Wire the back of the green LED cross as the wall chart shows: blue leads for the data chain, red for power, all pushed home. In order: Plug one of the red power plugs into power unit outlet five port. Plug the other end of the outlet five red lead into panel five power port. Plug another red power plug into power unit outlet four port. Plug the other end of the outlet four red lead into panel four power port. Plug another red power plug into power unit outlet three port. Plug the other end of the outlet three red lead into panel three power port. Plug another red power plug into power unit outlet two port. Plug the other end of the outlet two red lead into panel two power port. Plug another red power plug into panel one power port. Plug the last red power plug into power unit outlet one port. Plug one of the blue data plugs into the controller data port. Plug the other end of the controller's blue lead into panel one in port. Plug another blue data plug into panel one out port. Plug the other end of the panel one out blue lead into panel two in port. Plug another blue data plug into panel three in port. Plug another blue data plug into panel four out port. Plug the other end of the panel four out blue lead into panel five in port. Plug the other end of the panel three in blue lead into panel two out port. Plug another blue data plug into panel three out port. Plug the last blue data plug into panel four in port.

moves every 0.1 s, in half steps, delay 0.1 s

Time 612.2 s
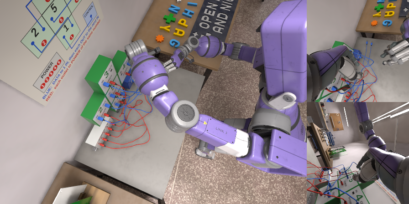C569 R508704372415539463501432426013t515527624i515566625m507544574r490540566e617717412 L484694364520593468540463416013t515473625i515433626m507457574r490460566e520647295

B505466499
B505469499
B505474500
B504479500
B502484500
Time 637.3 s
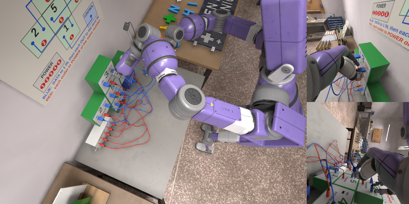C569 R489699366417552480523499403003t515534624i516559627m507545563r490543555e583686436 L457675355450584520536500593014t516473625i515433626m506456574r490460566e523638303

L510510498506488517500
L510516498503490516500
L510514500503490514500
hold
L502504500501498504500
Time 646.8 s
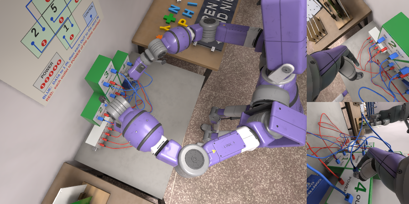C569 R463709368435572525465500406002t516535624i516559626m507545562r490543555e565680415 L466702309521582553530443576013t515473624i515433625m506457574r490459566e525650259

R493502506
R494500501
R495500497
R494500493
R495500495
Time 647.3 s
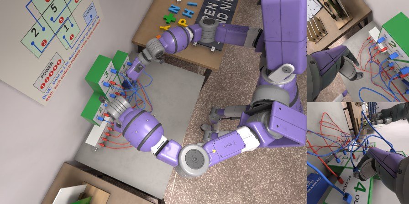C569 R461710368436572525465502406002t516535624i516559626m507545562r490543555e563679413 L466702309521582553530443576013t515473624i515433625m506457574r490459566e525650259

R498500500
R501500506t499517495m500500501
R502500508
R500500508
R497500505t501517494
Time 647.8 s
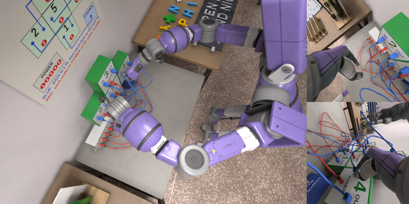C569 R461710368436572525465502406002t516534624i516559626m507545563r490543555e563679413 L466702309521582553530442576013t515473624i515433625m506457574r490459566e525650259

R494500501t502520492i504479492
R494500499t502524490i505476489
Rt502527488i505473487
Rt501530487i504470485
Rt502533484i507467483
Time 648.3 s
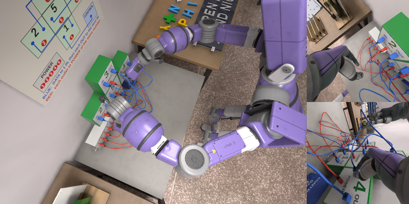C569 R461709368436572525465502406002t516535624i516558626m507545563r490543555e563679413 L466702309521582553530442576013t515473624i515433625m506457574r490459566e525650259

Rt502534483i507466482
R496502503498496502500t502533484
R495502505499494504500i507467483
R489502508499494504500
R484500509t502532485
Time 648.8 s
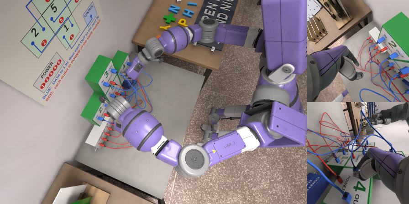C569 R460709368434572523468501405001t516535624i516558626m507545563r490543555e563680413 L466702309521582553530442576013t515473624i515433625m506457574r490459566e525650259

R482500510500496502500
R480500512500494502500
R481502516500492500500t500531485
R481502516500490500500t501531486
R486502511500498502500e495490497
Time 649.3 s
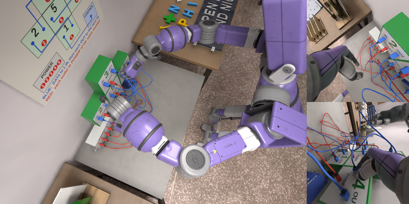C569 R458709370433572518474500403001t518535624i516558626m507545563r490543555e562679411 L467702309521582553530443576013t515473624i515433625m506457574r490459566e526650259

R485500507500510502500
R483502506500516502500
R484504503500514502500
R485506507500504502500
R486506511500494502500
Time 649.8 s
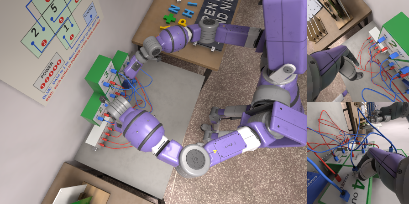C569 R458709369434572523468500405002t519534624i516557626m507545563r490543555e562678411 L467702309521582553530443576013t515473624i515433625m506457574r490459566e526650259

hold
R486504511500498502500
hold
hold
R495504503500506502500
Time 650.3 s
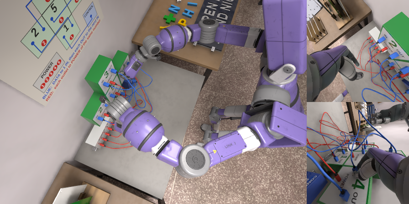C569 R458709369433572520472500404002t519535624i516557626m507545563r490543555e562678411 L467702309521582553530442576013t515473624i515433625m506457574r490459566e525650259

R504504497500508502500
R504504497
R502502500500502500500
Rt502529487i506470485
R500502500t501522492i504477490m500500499
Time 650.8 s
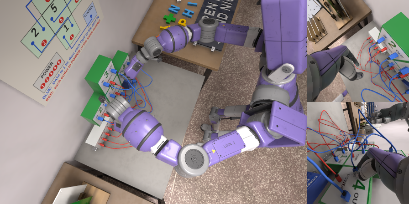C569 R458709369433571523468500405002t517535624i516558626m507545563r490543555e563678413 L466702309521582553530442576013t515473624i515433625m506457574r490459566e525650259

Rt501516494i503483493
Rt500506498i500494498m499500500
Rt500499500i499500500m500500501
Ri500501500
Rt501499500i500501500
Rt501498500i500502500
Rt500495499i499505499m500499502r500499502
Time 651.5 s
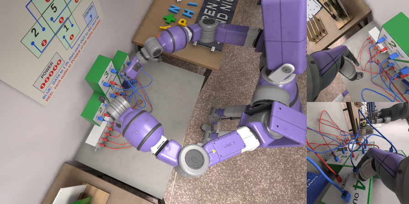C569 R459710369433571523468500405006t517532625i516560626m507545563r490543555e563678413 L466702309521582553530442576013t515473624i515433625m506457574r490459566e525650259

Rt499494500i499507499m500500502r500499505
Rt498496500i499505499m500497505r500499506
Ri500502500m499499507r500499505
R502498498t499500500m499500504r500499505
R511490494500504500500m500500502r500499504
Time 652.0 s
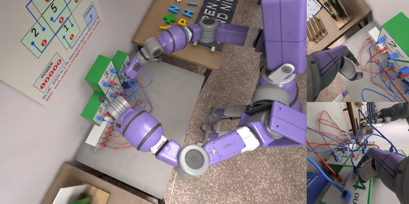C569 R459710369433571523468500405013t516527624i515567625m507543568r490542561e563678413 L466702309521582553530442576013t515473624i515433625m506457574r490459566e525650259

R525480491498506498500m500500502r500499503
R542472485496506499500m500499503r500499502
R557468478496506499500m500501503
R573470469m500500502e520494539
R585474465500502498500m500501502e522494536
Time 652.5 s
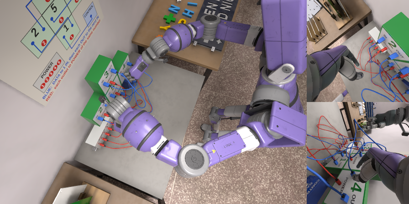C569 R467704366435572524464498407013t515527624i515567625m506543572r490540566e566678418 L466702309521582553530442576013t515473624i515433625m506457574r490459566e525650259

R589478464e520498531
R585478465e517500523
R568486472
R545490481500500500500
R522496489
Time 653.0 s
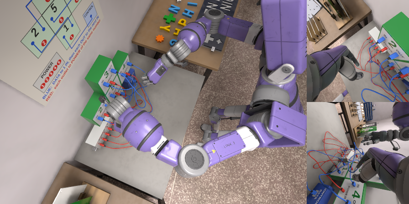C569 R488698357435572525463498407013t515527624i515567625m506543574r490540566e571678426 L466702309521582553530442576013t515473624i515433625m506457574r490459566e525650259

hold
hold
hold
B495500500
B483501500
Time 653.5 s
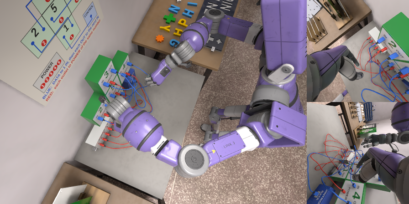C569 R491698356435572525463498407013t515527624i515567625m506543574r490540566e571678426 L466702309521582553530442576013t515473624i515433625m506457574r490459566e525650259

B469501500
B462501500
B466501500
B480500500
L491506504
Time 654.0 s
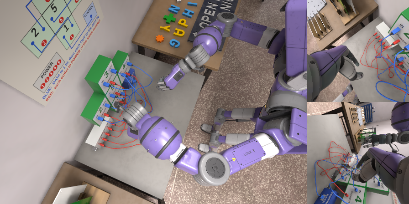C569 R506697350435572525463498407013t515527624i515567625m506543574r490540566e584678421 L481701303521582554530442576013t515473624i515433625m506457574r490459566e538650253

hold
hold
hold
hold
hold
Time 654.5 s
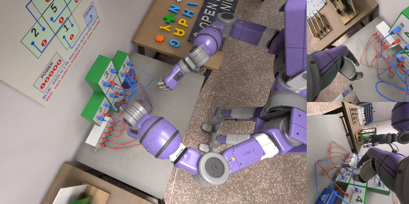C569 R505698350435572525463498407013t515527624i515567625m506543574r490540566e585678420 L480702303521582553530442576013t515473624i515433625m506457574r490459566e540650253

hold
hold
hold
hold
hold
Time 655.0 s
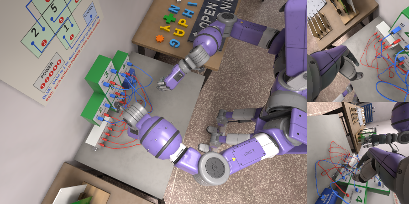C569 R505698350435572525463498407013t515527624i515567625m506543574r490540566e585678420 L480702303521582553530442576013t515473624i515433625m506457574r490459566e540650253

hold
hold
hold
hold
hold
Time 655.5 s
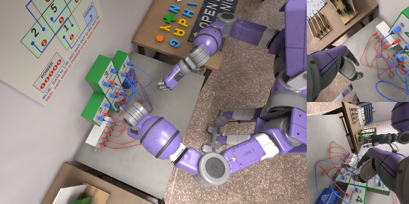C569 R505698350435572525463498407013t515527624i515567625m506543574r490540566e585678420 L480702303521582553530442576013t515473624i515433625m506457574r490459566e540650253

hold
hold
hold
hold
hold
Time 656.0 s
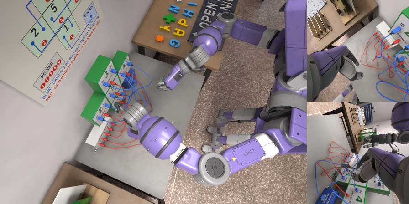C569 R505698350435572525463498407013t515527624i515567625m506543574r490540566e585678420 L480702303521582553530442576013t515473624i515433625m506457574r490459566e540650253

done
